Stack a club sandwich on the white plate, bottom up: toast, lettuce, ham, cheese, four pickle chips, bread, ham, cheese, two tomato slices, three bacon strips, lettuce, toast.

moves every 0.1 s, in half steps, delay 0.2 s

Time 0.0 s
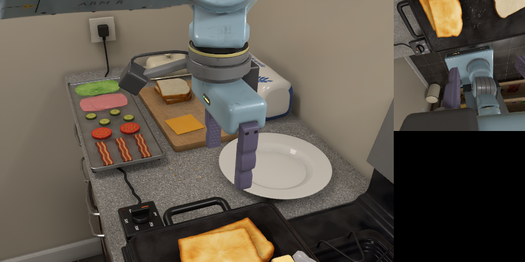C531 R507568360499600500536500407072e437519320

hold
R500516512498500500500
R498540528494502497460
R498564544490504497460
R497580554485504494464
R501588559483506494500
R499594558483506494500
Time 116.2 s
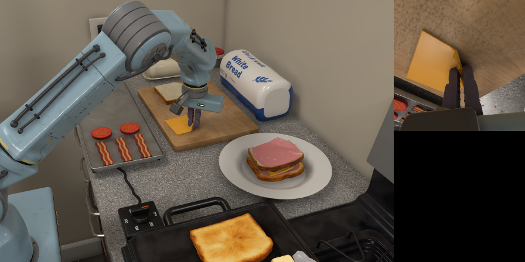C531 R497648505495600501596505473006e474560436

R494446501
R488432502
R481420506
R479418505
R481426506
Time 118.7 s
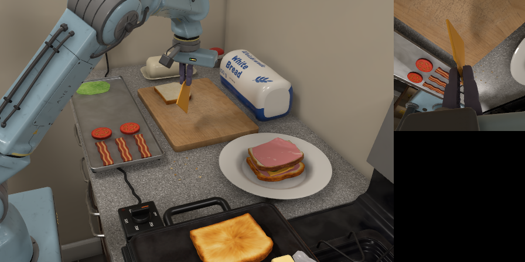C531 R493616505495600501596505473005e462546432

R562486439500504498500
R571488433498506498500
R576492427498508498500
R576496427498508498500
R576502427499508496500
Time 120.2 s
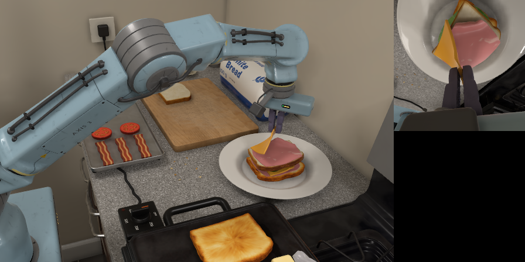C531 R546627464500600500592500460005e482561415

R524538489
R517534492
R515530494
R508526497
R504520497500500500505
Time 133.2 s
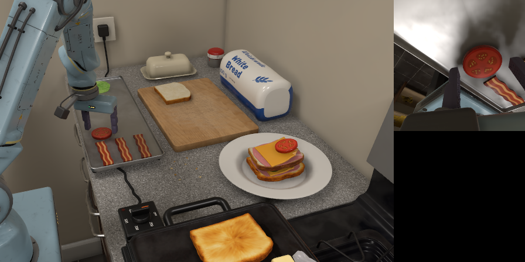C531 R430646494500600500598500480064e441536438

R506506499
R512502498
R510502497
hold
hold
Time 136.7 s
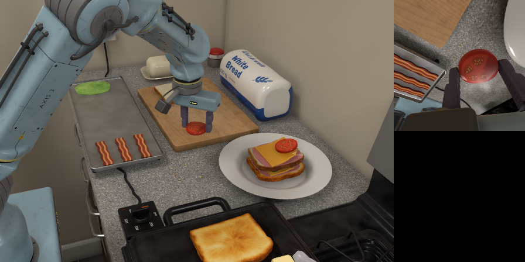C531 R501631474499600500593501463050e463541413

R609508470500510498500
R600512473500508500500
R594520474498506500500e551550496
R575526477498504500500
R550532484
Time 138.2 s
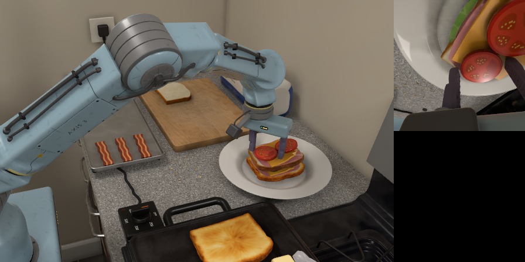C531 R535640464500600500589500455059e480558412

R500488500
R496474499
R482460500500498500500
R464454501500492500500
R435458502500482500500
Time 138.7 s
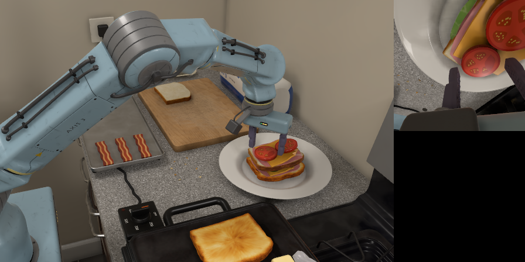C531 R534636464500600500590500455059e479557412

R413468503500476500500
R399478505500472500500
R397486505500470500475e450456479
R397494505500470500500
R395498503500470500500
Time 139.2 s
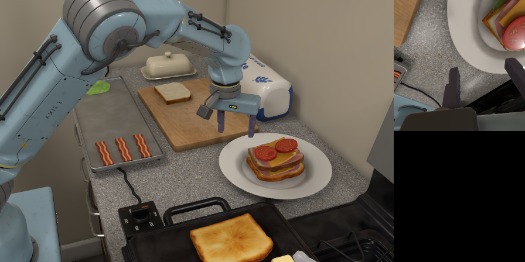C531 R513628465500600500596500474059e467544408

R397502505500472502500
R397504505500472502500
R395508505500470500500
R397512505500470500500
R397514505500472502500
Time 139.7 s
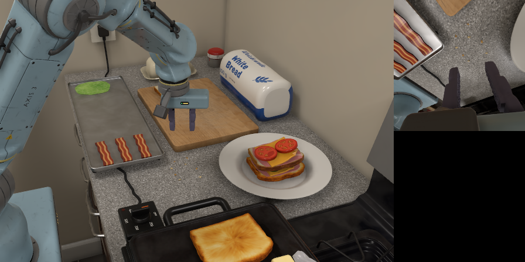C531 R485628467500600500600500501034e453534405

R399518505500472502500
R399522505500472500500e470488510
R399528503500472500500e478492515
R407536504500474500500
R415544505500478500500
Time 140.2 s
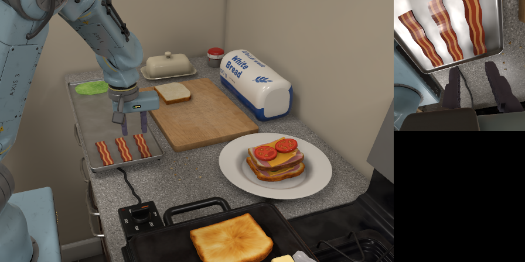C531 R454633468500600500595500531034e441528408

R439546504500488502500
R466542500
R486526500
R496508501
hold
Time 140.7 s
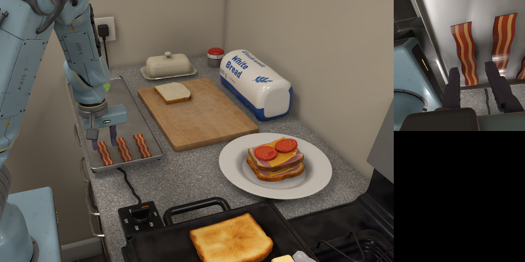C531 R440644468500600500592500540034e442529417

hold
R500512498500498500500
R499524496500496500500
R499524496
R502514498
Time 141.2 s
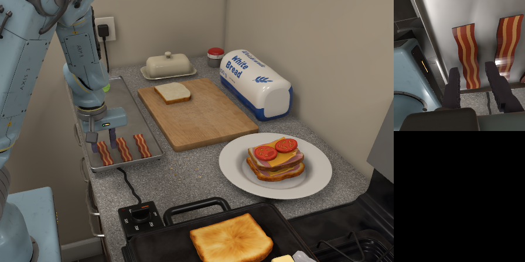C531 R440647468499600500591501541034e444530419

R510506503
R515502508500500498482
R513502506
hold
hold
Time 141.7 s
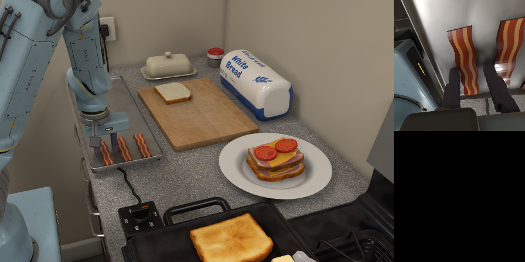C531 R442648469500600500591500542021e445531420

R502502500500500500497
hold
R502500500
R502490500
R502474500
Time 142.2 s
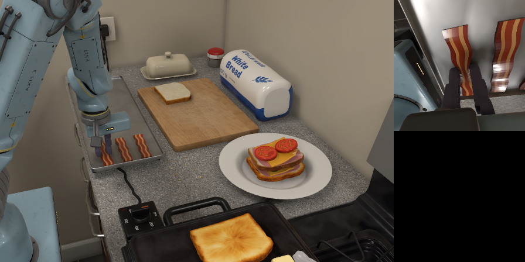C531 R442648469500600500591500542014e445532420

R504454501
R510444499
R512448498
R512460500
R510478501
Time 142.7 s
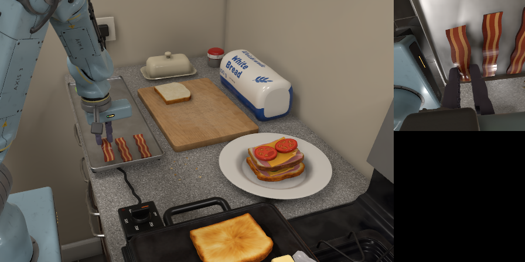C531 R444637468500600500591500542014e439527412

hold
R500500500
hold
hold
hold
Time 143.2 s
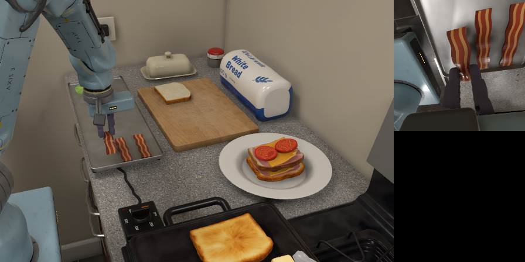C531 R445634469500600500591500542014e437526410

hold
hold
hold
R527488497e510504485
R555476495
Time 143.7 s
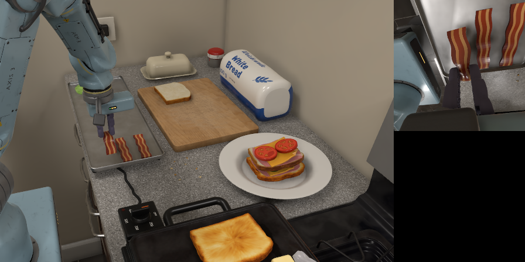C531 R445634469500600500591500542014e437526410

R580472492500502500500
R592474492
R600476491500502500500
R604480489
R604484491500502500500
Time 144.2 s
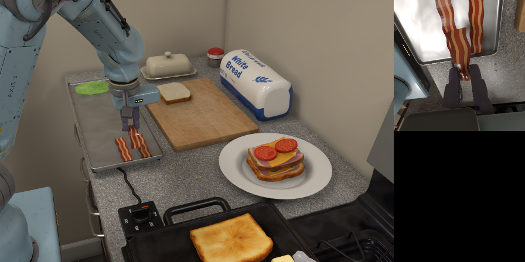C531 R466627467500600500591500541014e444529404

R602488491500504500500
R604490491
R602494491500502498500e556534491
R604496491
R604498489500502500500
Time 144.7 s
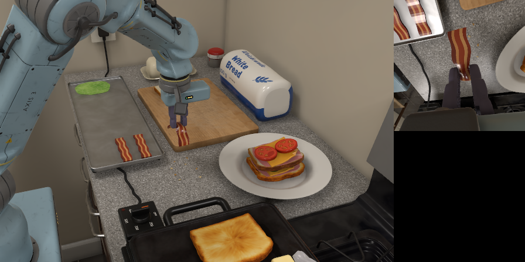C531 R491624464499600500592500539014e454534401

R602502491500502500500
R602508491
R602514491500502498500
R598522490500504498500
R586534491
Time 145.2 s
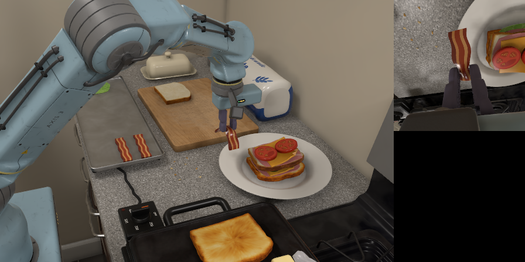C531 R522626461500600500593500538014e472548402

R571542493
R547544498e537546507
R524542499
R508528499
R500516500500500500514
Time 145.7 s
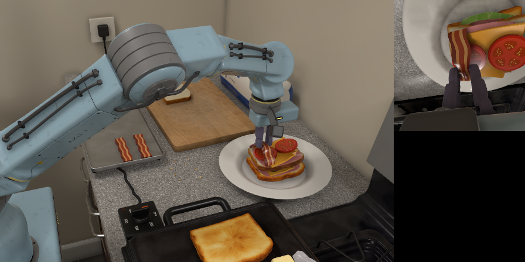C531 R538636460500600500593500536014e483561405

R496506499
hold
hold
hold
R500488500
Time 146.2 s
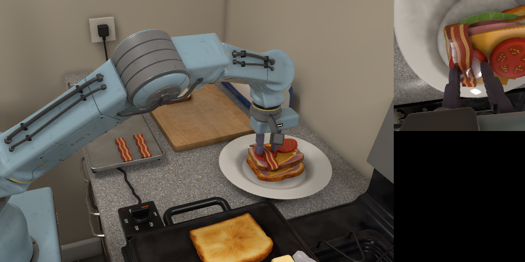C531 R538638460500600500593500536028e484562405

R496476499
R481462504
R461454507
R432456509
R408468512500500500506
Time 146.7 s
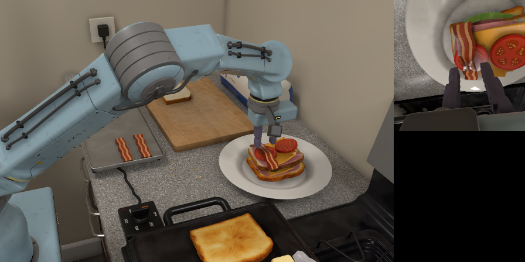C531 R536632460500600500593500536028e482559404

R393480517
R391490516e449452489
R393498517e452460494
R391504514e452462500
R391508516e453464504
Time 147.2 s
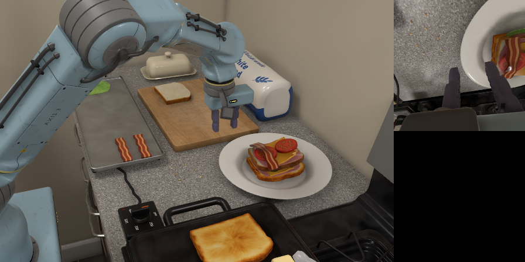C531 R510626464500600500593500536034e468544402

R391512516e455468508
R393516517e458472513
R391518516500498500500
R395524515
R397530515
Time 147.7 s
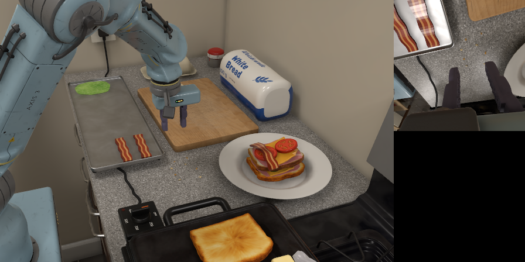C531 R480629468500600500593499536034e455535404

R401540516500500502500
R412548513
R436550508
R463544505
R483528504
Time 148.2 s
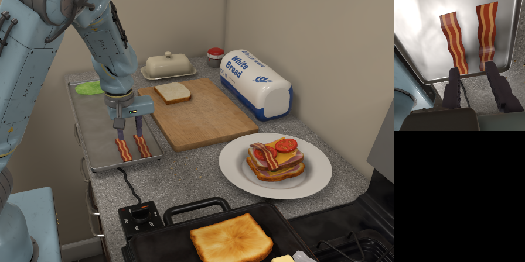C531 R453640472500600500593500537034e448532414

R496510501
hold
hold
hold
R500500500
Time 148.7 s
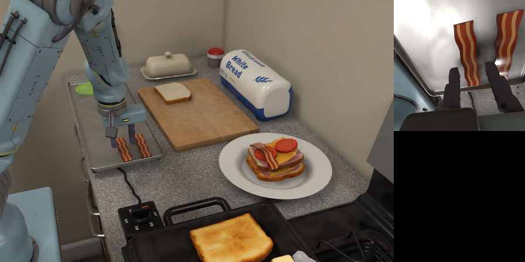C531 R451644472500600500593500537034e449533417

R500506500
R498520502500498500500
R498524502500496500500
R500518500
R504510501500500500500
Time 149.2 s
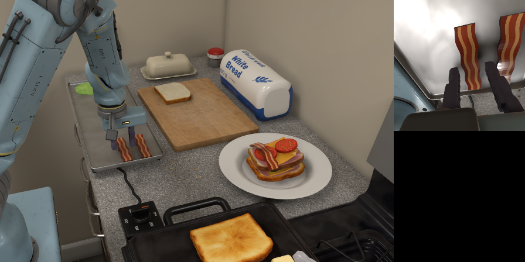C531 R451647473500600500593500538034e450534418

R514504504
R515502506500500500482
hold
R504502502
hold
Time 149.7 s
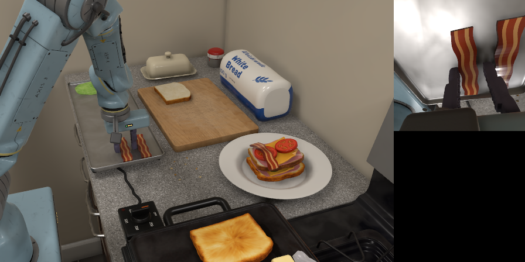C531 R453648473500600500592500538021e453535420

R502502500500500500497
hold
R502500500
R500488500
R500472500
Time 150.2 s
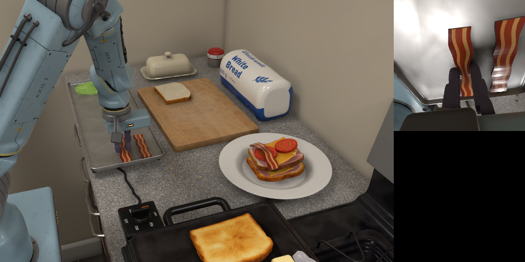C531 R453648473500600500592500538014e453536420

R504456499e484484470
R510446499
R514448500
R512460500
R508478499
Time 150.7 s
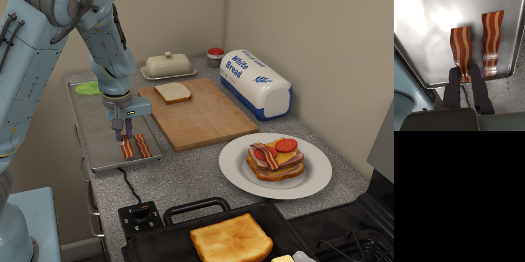C531 R455637473500600500592500538014e448532413

hold
hold
hold
hold
R529486498
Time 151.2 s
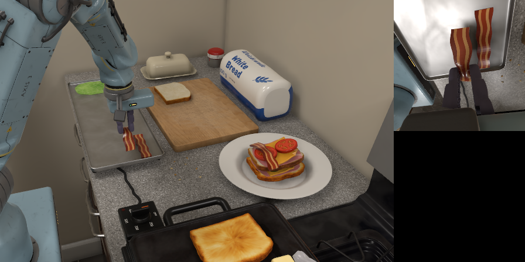C531 R456634473500600500592500538014e447531411

R561474494
R588470489
R602472487
R608476488500502500500
R612480488e547528482
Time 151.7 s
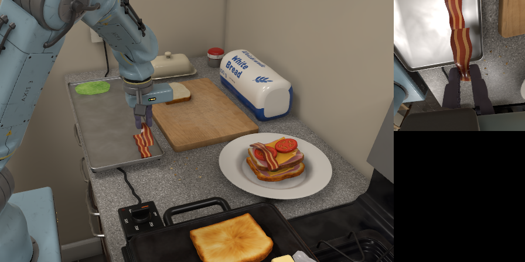C531 R473628471499600500592500538014e451533406

R610484488e550532486
R613488486e549534492
R610492488e549536498
R612496488500502498500e550540502
R610500488e552544507
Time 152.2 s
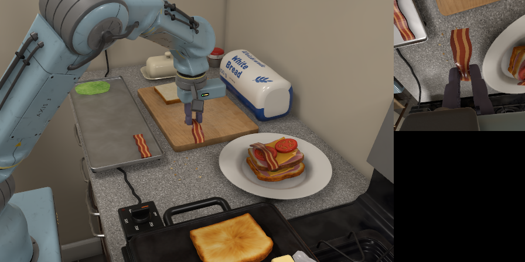C531 R503624468499600500593501538014e464541403

R610504488e553550511
R611512486e555556515
R606520487e554560519
R596532490500502500500
R582542492
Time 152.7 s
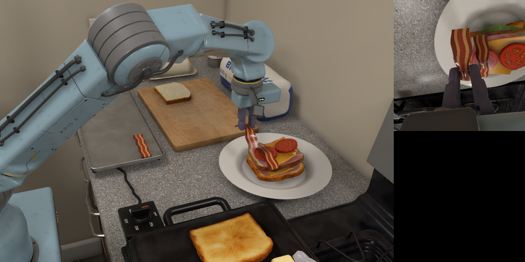C531 R530626465500600500593500537014e476552405

R555548495
R529546498
R510530499
R502516500500500498514
R498508500
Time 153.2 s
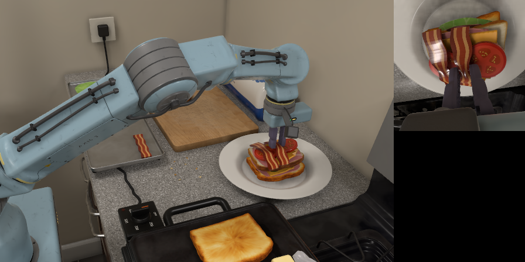C531 R546637463499600500593501536014e487567410

R496502499
hold
hold
R500500500
hold
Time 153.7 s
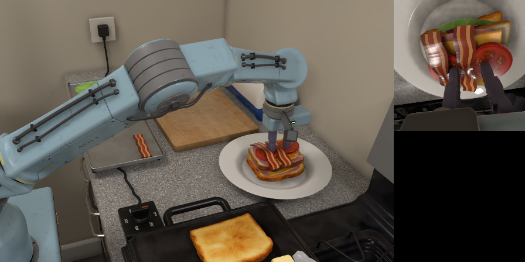C531 R546638463500600500593500536028e487567410

hold
hold
R500488500
R498476500
R484460502
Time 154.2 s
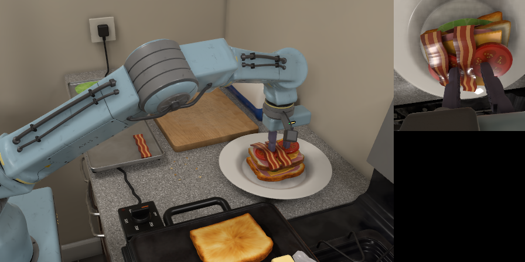C531 R546637463500600500593500536028e487567410

R463454505
R434458512
R411468517500500500506e458444481
R397480519e454444480
R395490517500502500500e453448486
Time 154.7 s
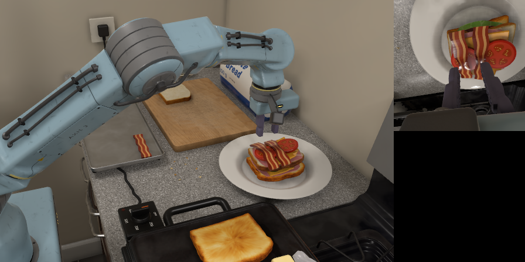C531 R533627465500600500593500536028e479555407

R395498517e455454492
R395502519
R395506519
R397512519500502502500
R393516519
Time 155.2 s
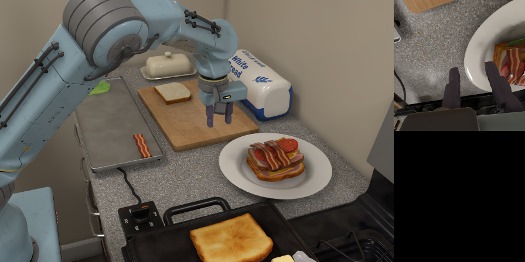C531 R507626469501600500594499535034e468545405

R395520517
R399526517e472480515
R401530518e477486519
R405540518e482492528
R413546515500502500500e490498533
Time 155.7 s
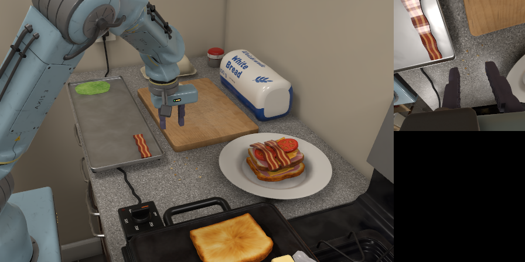C531 R476633475500600500594500534034e457536409

R440550510
R467544506
R488528502
hold
R500500500
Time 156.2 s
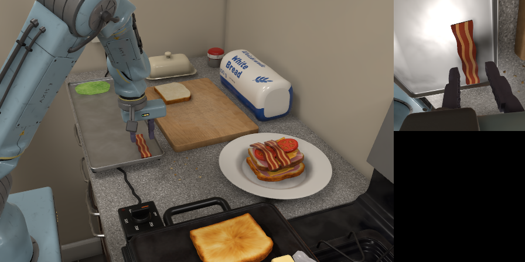C531 R462644477500600500594500533034e456537417

hold
R500502500
R502512500500498500500
R502522500
R500522500500498500500
